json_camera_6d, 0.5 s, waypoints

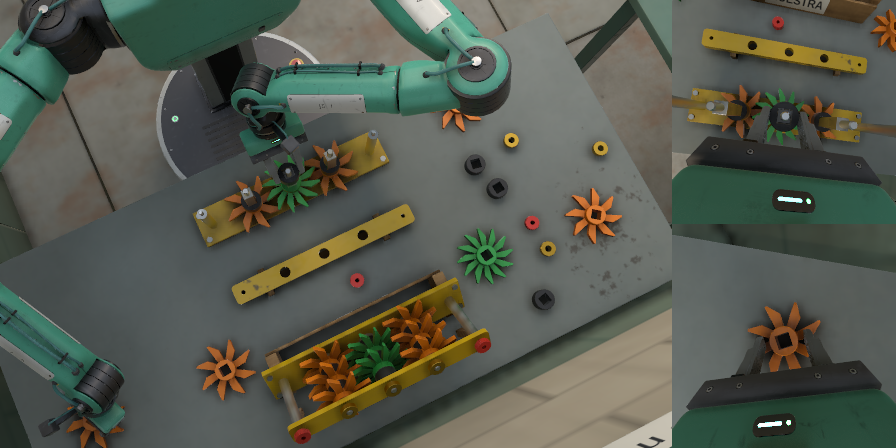R -484 389 1289, -33 52 79, -75 -65 11, 57. L -94 -103 1263, 21 60 77, -91 41 -7, 40. Base. Camera 1367, 1 -17 -99
{"right": {"position": [-0.484, 0.389, 1.289], "rotation": [-0.570, 0.558, -0.604, -0.752, -0.649, 0.111], "gripper": 0.057}, "left": {"position": [-0.094, -0.103, 1.263], "rotation": [0.361, 0.689, -0.629, -0.909, 0.412, -0.071], "gripper": 0.040}, "base": [0.000, 0.000, 0.000]}

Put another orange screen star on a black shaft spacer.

{"right": {"position": [-0.485, 0.389, 1.288], "rotation": [-0.572, 0.557, -0.603, -0.751, -0.650, 0.113], "gripper": 0.030}, "left": {"position": [-0.095, -0.096, 1.306], "rotation": [0.361, 0.689, -0.628, -0.909, 0.411, -0.071], "gripper": 0.031}, "base": [0.000, 0.000, 0.000]}
